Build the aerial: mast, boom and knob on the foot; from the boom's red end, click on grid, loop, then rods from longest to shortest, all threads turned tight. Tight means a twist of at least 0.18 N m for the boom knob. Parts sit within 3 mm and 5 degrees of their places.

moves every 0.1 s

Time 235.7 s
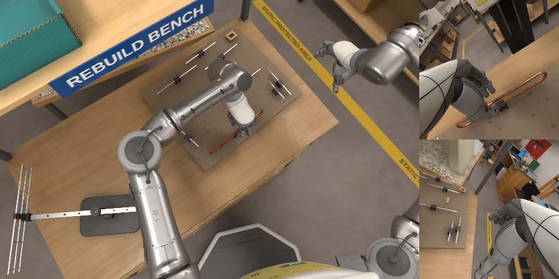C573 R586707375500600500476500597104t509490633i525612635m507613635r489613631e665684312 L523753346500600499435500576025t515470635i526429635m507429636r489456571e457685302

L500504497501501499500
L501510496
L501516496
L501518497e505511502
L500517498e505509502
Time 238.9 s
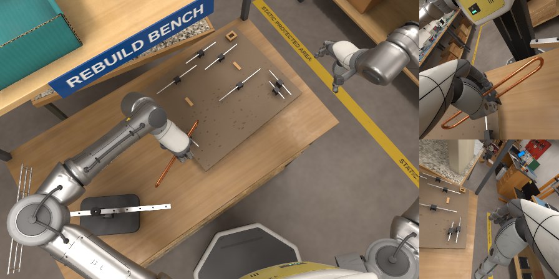C573 R586707375500600500476500597104t509490633i525612635m507613635r489613631e665684312 L471739318500600501413500550012t516464634i526435635m507435635r489454560e410671263

L451485474499491500500t502476491e477492455
L452485474499491500500t502476491e481493457
L452486474499491500500t502476491e484493457
L452487474499491500500t502476491e487494458
L452488474499491500500t502476491i498512496e489496459
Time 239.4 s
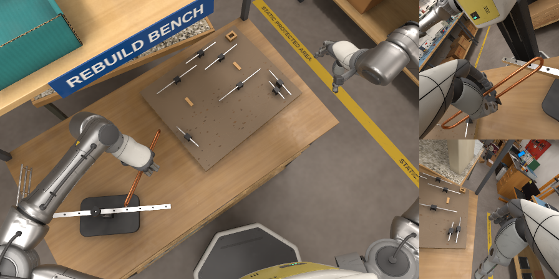C573 R585707375500600500476500597104t509490633i525612635m507613635r489613631e665684312 L446732305501600501406501535012t516464634i526435635m507435635r489454560e400666238

L451490474499490501500t501476491e492495460
L451490474499490501500t501476491
L452490474499491500500t501476491
L452491474500491500500t501476491
L451491474500491501500t501476491
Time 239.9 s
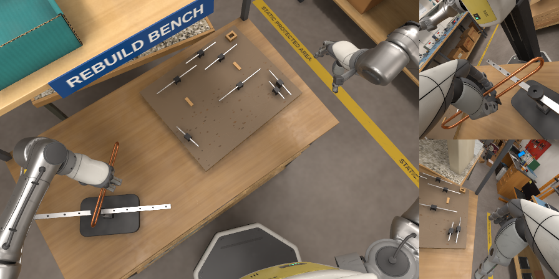C573 R585707375500600500476500597104t509490633i525612635m507613635r489613631e665684312 L421728291501600501402501518012t516464634i526435635m507435635r489454560e397664216

L451491474499491501500t501476491
L452491474499491501500t501476491
L452491474499491501500t501476491
L452490474500491501500t501476491
L453491475500491500500t501476491
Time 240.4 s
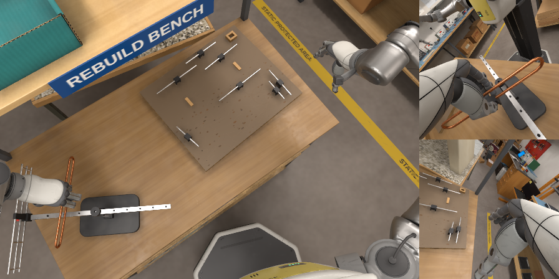C573 R585707375500600500476500597104t509490633i525612635m507613635r489613631e665684312 L396723278501600501400501502012t516464634i526435635m507435635r489454560e398664202

L455495476499491500500t501476491
L459501478499492501500t501476491
L470511484499494501500t501476491
L482519490500497501500t501476491
L493519496500499501500t501476491
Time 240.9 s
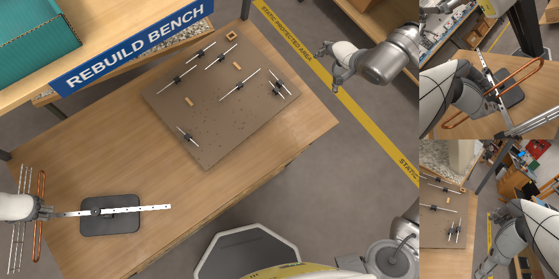C573 R585707375500600500476500597104t509490633i525612635m507613635r489613631e665684312 L379728270501600501400501491012t516464634i526435635m507435635r489454560e398664199

L499514498t501476491
L501507499t501476491
Lt501476491
Lt501476491
Lt501476491
Lt500476491
Lt500476491m499511495
L502498500t500476491
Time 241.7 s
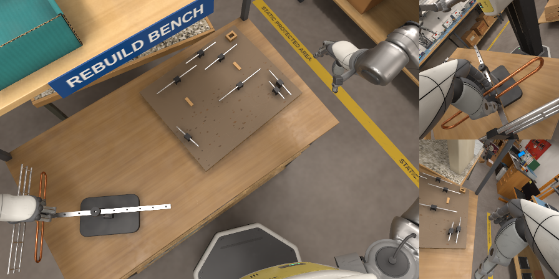C573 R585707375500600500476500597104t509490633i525612635m507613635r489613631e665684312 L379731270500600500400501491012t516464634i526435635m507435635r489454560e398665199

L503498500t500476491
Lt500476491
Lt500476491
Lt500476491
Lt500476491
L500499499500500499500t500476491m500511495
L498499499501502497500t500476491
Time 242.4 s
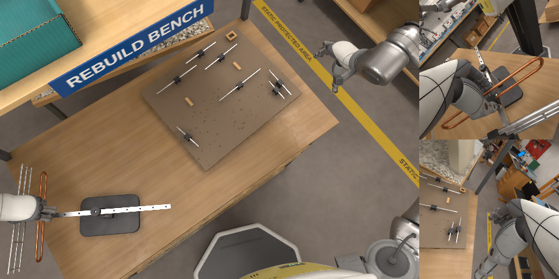C573 R585707375500600500476500597104t509490633i525612635m507613635r489613631e665684312 L379731270501600500400502492012t516464634i526435635m507435635r489454560e398665200

L498501499501502497500t500476491
L499504499t500476491
L501506499t500476491
L501506499t500476491
L501505500t500476491
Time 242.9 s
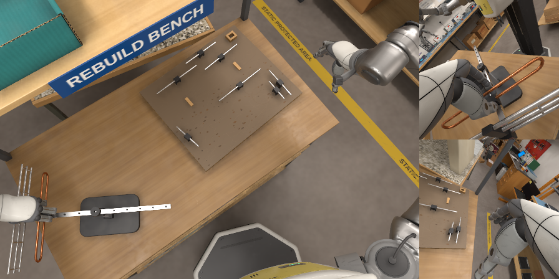C573 R585707375500600500476500597104t509490633i525612635m507613635r489613631e665684312 L379734270504600501400504493012t516464634i526435635m507435635r489454560e397666201

L501505500t500476491
L502506499t500476491
L501507499t499476491
L501506499t499476491e499499507
L501508500t499476491
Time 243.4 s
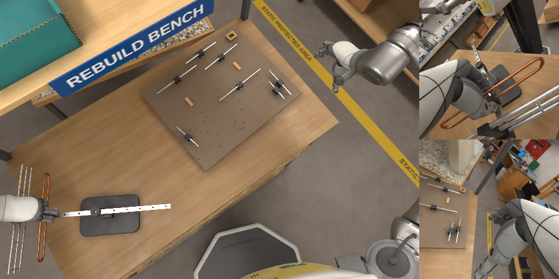C573 R586707375500600500476500597104t509490633i525612635m507613635r489613631e665684312 L379736270504600501400504493012t516464634i526435635m507436635r489454560e397666202

L501509500t499476491m499510496
Lt499476491
L501505499t503475491m499511496
L501501499t503475491
L501497499t503475491
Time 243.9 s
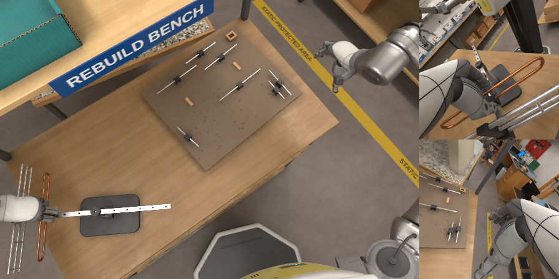C573 R586707375500600500476500597104t509490633i525612635m507613635r489613631e665684312 L379736270503600501400503493012t516464634i526436635m506436635r489454560e397666202

L501495499t503475490
L501494499t503475491
Lt503475491
L501495499t503476491m500512494
Lt503476491
Lt502476491
Lt503476491
L501497499t501487496i499506498m499506497
L501498499t500501500i500501500m499500500
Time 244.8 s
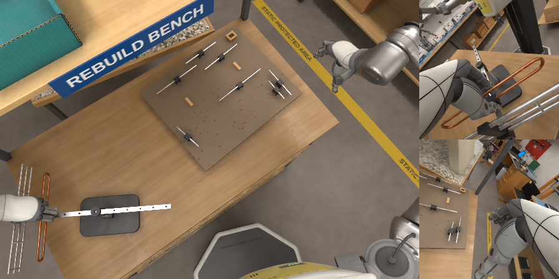C573 R585707375500600500476500597104t509490633i525612635m507613635r489613631e665684312 L379736270504600501400504493013t516464634i526435636m507435635r489454560e397666202

L501499499i500499500m500499500
hold
L501496499t500500499i500499500m500499500
L501491499i500499500m500499500
L501486499t499504500i500495500m500495500
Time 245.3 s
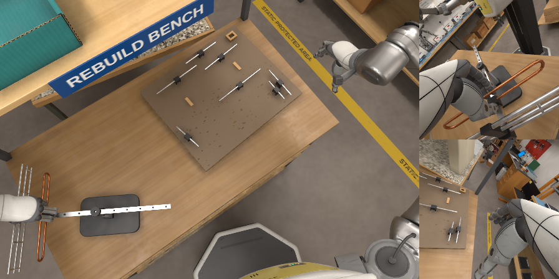C573 R585707375500600500476500597104t509490633i525612635m507613635r489613631e665684312 L379734270504600501400504493017t516466634i526433636m507433636r489454560e397666202

L502482499t499505500r500502505
L504477501t499504501i500497500r500503507
L508472505500498500500t500501500r500503507
L517474513500493500500r500501506
L529482522500488500500m499500500r500500504
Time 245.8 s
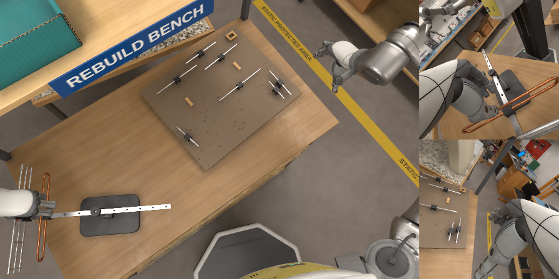C573 R585707375500600500476500597104t509490633i525612635m507613635r489613631e665684312 L383722274503600501401503486025t515470634i526429636m507428636r489457569e398664200

L538492530500484500500
L543501534500482500500
L544507535500482500500r500500501
L545509535501482500500
L545509535501481500500
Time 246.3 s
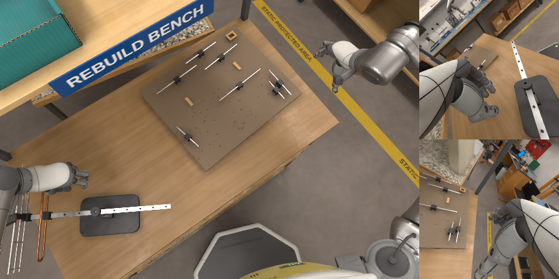C573 R585707375500600500476500597104t509490633i525612635m507613635r489613631e665684312 L405724292502600501410502456025t515470634i526429636m506428636r489457571e398663200

L545509534501481500500
L545509535502481500500
L544510535502481500500e498501518
L544510535501481500500e498501523
L545510535501481500500e499500528
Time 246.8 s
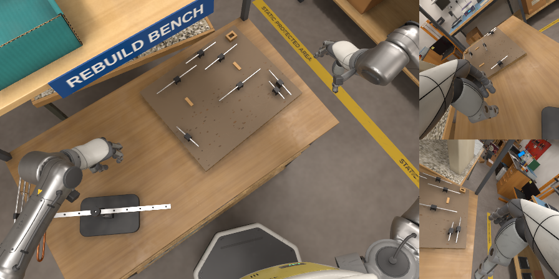C573 R585707375500600500476500597104t509490633i525612635m507613635r489613631e665684312 L425729309501600500428501431025t515470634i526429636m506428636r489457571e397664207

L545510535502482500500
L545509535502482500500
L545509535502481500500
L545509535502481500500
L546510535502482500500
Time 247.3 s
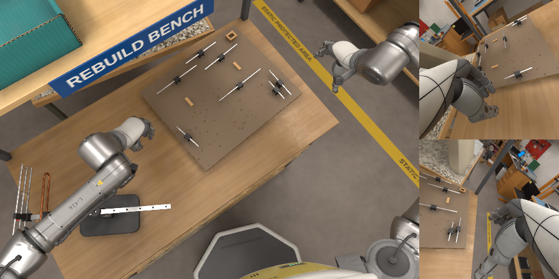C573 R585707375500600500476500597104t509490633i525612635m507613635r489613631e665684312 L450734329500600501457501410025t515470634i526429636m506428636r489457571e398666227

L545510535501482500500
L545510536501481500500
L545511536501481500500e520516561
L544510536501482500500
L544510535501482501500
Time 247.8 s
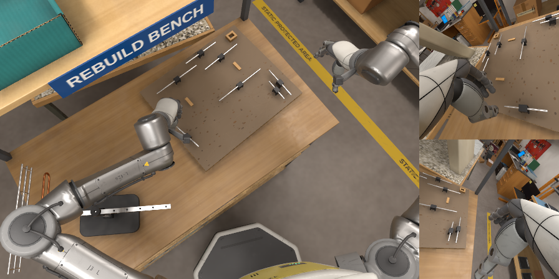C573 R586707375500600500476500597104t509490633i525612635m507613635r489613631e665684312 L472740348500600500489500401025t515470634i526429636m506428636r489457571e406673256

L544510535501481501500
L545510535501481500500
L545510536501481500500e547513555
L544511535501481501500e551511551
L543510535501481501500e557511548
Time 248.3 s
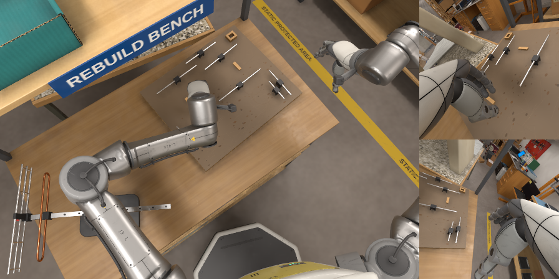C573 R586707375500600500476500597104t509490633i525612635m507613635r489613631e665684312 L493744365500600500519500402025t515470634i526429636m506428636r489457571e428680284

L544510535501481501500
L544509535501482501500
L544510535501482500500
L543510535501481500500e572513528
L542510534501481500500
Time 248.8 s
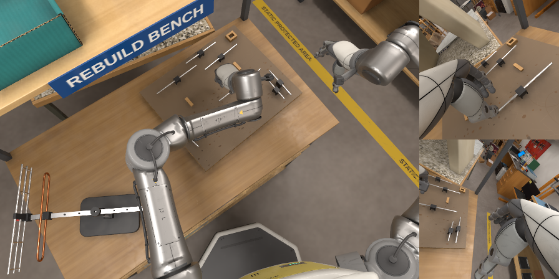C573 R586707375500600500476500597104t509490633i525612635m507613635r489613631e665684312 L518750386500600499554499416025t515470634i526429636m506428636r489457571e460686303

L536507529501484501500
L527505520501489501500
L515503511501493501500
L506501504
hold
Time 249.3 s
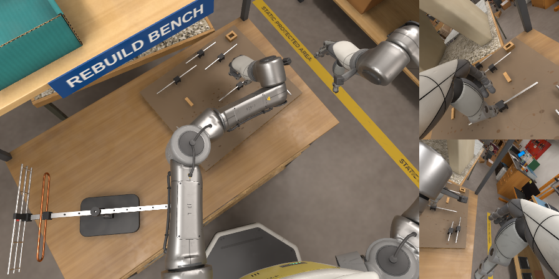C573 R586707375500600500476500597104t509490633i525612635m507613635r489613631e665684312 L528753394500600499566499425025t515470634i526429636m506428636r489457571e484691308

hold
hold
hold
hold
L498500498
L497500498
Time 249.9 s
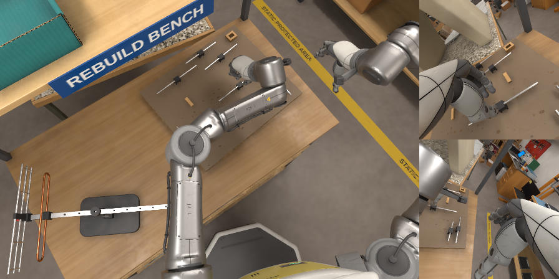C573 R586707375500600500476500597104t509490633i525612635m507613635r489613631e665684312 L528753394499600499565500424025t515470634i526429636m506428636r489457571e484691308

hold
hold
hold
L499505498501500499500
L498513499
L497519499
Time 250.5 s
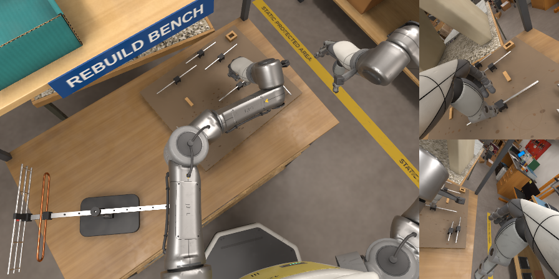C573 R586707375500600500476500597104t509490633i525612635m507613635r489613631e665684312 L527755394500600500565500424025t515470634i526429636m506428636r489457571e483692308

L499520499
L499516498
L500512498
L499506498
hold
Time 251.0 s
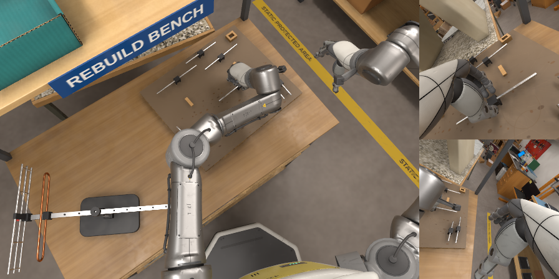C573 R586707375500600500476500597104t509490633i525612635m507613635r489613631e665684312 L527763394500600500565500424025t515470634i526429636m506428636r489457571e484698307

hold
L500499498
Lt500498500i500503500m500502500
L500500499t501495500i500507500m500506500
L499500499
Lt501496500i500507499m500506499e503499499
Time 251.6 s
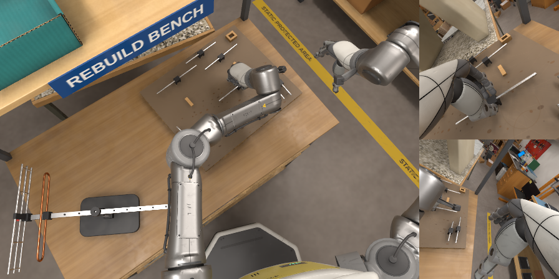C573 R586707375500600500476500597104t509490633i525612635m507613635r489613631e665684312 L527764394500600500565500424016t516466634i526434636m506433636r489457571e484698307

Lt500501500i500502499m500506499
Lt500499499i499502499m500501499
Lt501488497i499505499m500503499r500500498
L500494498t502478493i498509497m500506496r500500497
L499488498t503474491i498512496m500510495r500500497
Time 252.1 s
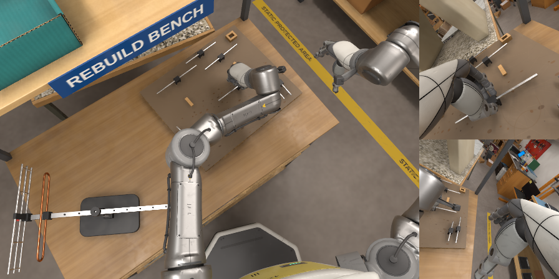C573 R586707375500600500476500597104t509490633i525612635m507613635r489613631e665684312 L527763394500600500565500424013t516465634i526436636m507435635r489457570e484697307

L493479493500503500500t502477491i497513495m499511495r500500497
L486474487500506500500t502477491r500500497
L473475477500511500500t502477492r500500497e449480493
L464480467500516500500t502478492i498514495r500499497e435481486
L458485462499519499500t502477492r500499497e429485479
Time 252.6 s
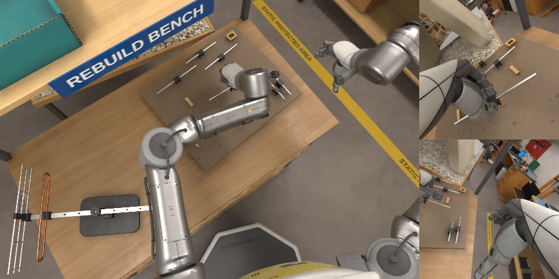C573 R586707375500600500476500597104t509490633i525612635m507613635r489613631e665684312 L518752386500600501553501415012t516464634i525436636m506436635r489456565e464688304

L457488460499520499500t502477491r500499497e431488473
L457489460499520500500t502477492r500499497e435488468
L457489460499519500500t502477492e440488464
L457488460498519500500t502477492r500499498
L456489460498520499500t501477492r500498499
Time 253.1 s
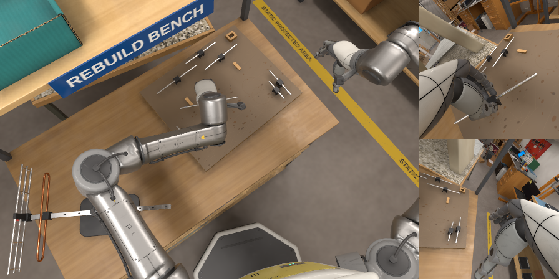C573 R586707375500600500476500597104t509490633i525612635m507613635r489613631e665684312 L496746366500600501521501402012t516465634i526436636m506436635r489455561e430681287

L456489460498520499500t501477492
L456489460499520499500t501477492e455487447
L457489460499520500500t501477492e461483445
L457488461499519500500t501477492
L457488461499519499500t501477492i498513496
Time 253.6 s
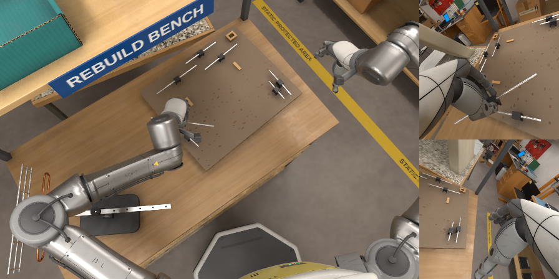C573 R586707375500600500476500597104t509490633i525612635m507613635r489613631e665684312 L476742348500600501489501401012t516465634i526436636m506436635r489453560e407674258

L457489461499520499500t501477492m500510496
L457489460499520500500t501477491i498513495
L457489460499520500500t501477491
L456489460499519500500t501477491
L457488461499519500500t501477491
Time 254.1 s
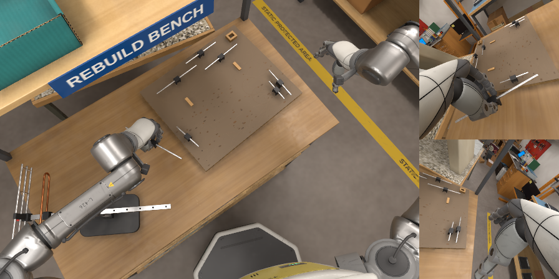C573 R586707375500600500476500597104t509490633i525612635m507613635r489613631e665684312 L452736326500600500452500412012t516465634i527437636m507435635r489453560e398666227

L458488462499520500500t501477491
L458488461499520499500t501477491
L458488461499520499500t501477491
L458488461498520500500t501477492
L459488461498520500500t501477492
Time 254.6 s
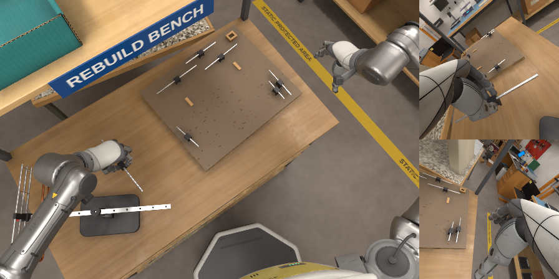C573 R585707375500600500476500597104t509490633i525612635m507613635r489613631e665684312 L430730306500600501425500434012t516465634i527437636m507435635r489453560e398663206

L459488460499520500500t501477492
L458487461499520500500t501477491
L458488461498520500500t501477491
L458488461498520500500t501477491
L458489461499519500500t501477492
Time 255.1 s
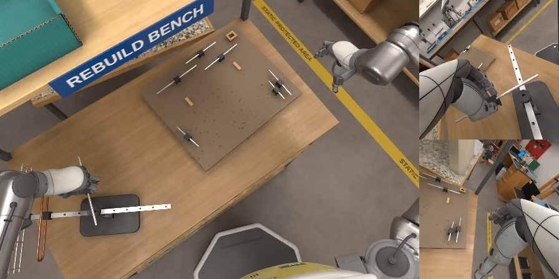C573 R585707375500600500476500597104t509490633i525612635m507613635r489613631e665684312 L409724286500600501407500464012t516465634i527437636m507436635r489453560e399662196

L460493462499519500500t501477492
L463498466498517500500t501477492
L473509475498513500500t501477492
L483519484499508501500t501477491
L493520492499504501500t501477491
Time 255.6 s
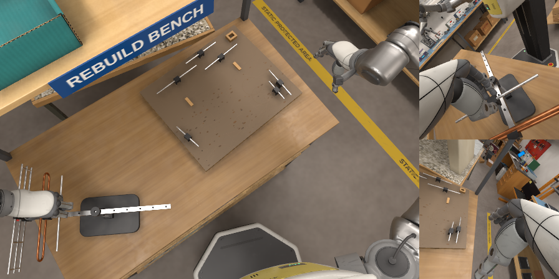C573 R585707375500600500476500597104t509490633i525612635m507613635r489613631e665684312 L393727271501600500401501489012t516465634i527437636m507436635r489453560e399663194

L498514496t501477491
L501507498t501477492
Lt501477492
Lt501477492
Lt501477492
Lt501477491
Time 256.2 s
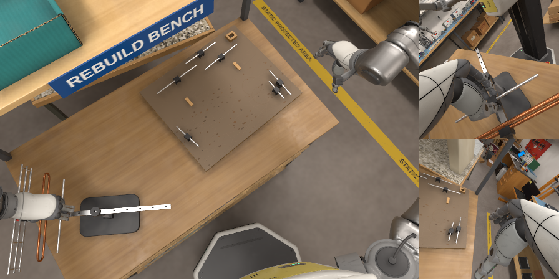C573 R585707375500600500476500597104t509490633i525612635m507613635r489613631e665684312 L392731270500600500400500490012t516465634i527437636m507436635r489453560e399664195

Lt501477491
L502498500t501477491
Lt501477492
Lt501477492
Lt501477492
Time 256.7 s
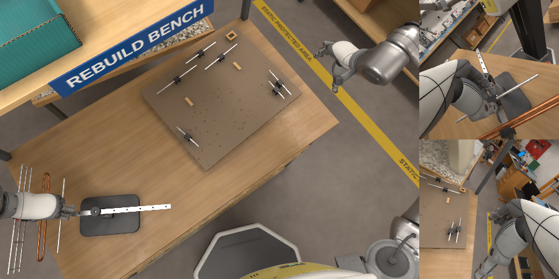C573 R585707375500600500476500597104t509490633i525612635m507613635r489613631e665684312 L392731271500600500400500490012t516465634i527437636m507436635r489453560e399664195

Lt501477492
Lt501477491
L501501500499500500500t501477491
L500504501498499500500t501477491
L499506502t501477492
L499507501t501477492
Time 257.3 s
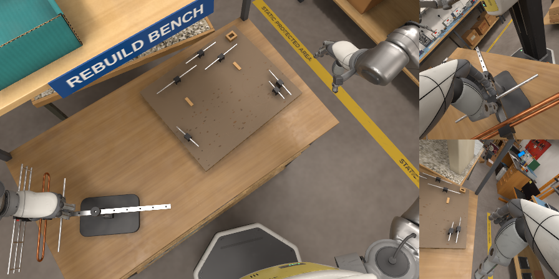C573 R585707375500600500476500597104t509490633i525612635m507613635r489613631e665684312 L392733271500600498401500489012t516465634i527437636m507436635r489453560e399664196

L500507499t501477492
L501506498t501477492
L501506499t501477491
L501506500t501477491
L501507500t501477492
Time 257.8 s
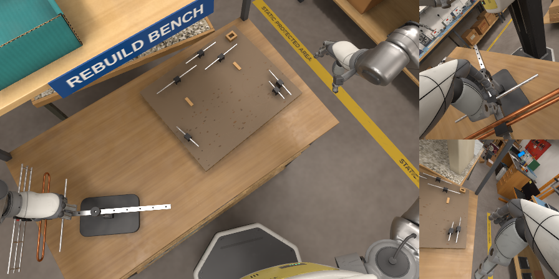C573 R585707375500600500476500597104t509490633i525612635m507613635r489613631e665684312 L392736271500600498401500489012t516465634i527437635m507436635r489453560e398665197

L501509500t501477492
L500510500t501477492
Lt502476492
L501505500t502476492
L501501499t502476492
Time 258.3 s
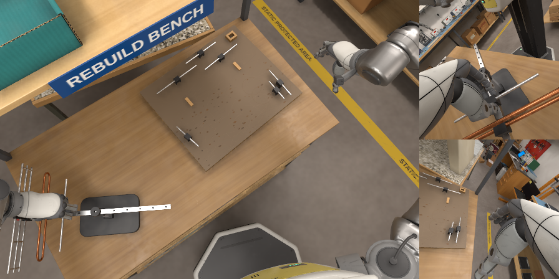C573 R586707375500600500476500597104t509490633i525612635m507613635r489613631e665684312 L392737271500600498401500489012t516466634i526438635m507437634r489453560e398665197

L500497499t503475491i497511496
L501494499t503475491
L501494499t502476492m499510496
L501494499t502476492m499511495
Lt502476492
Lt502477491
Lt502477491
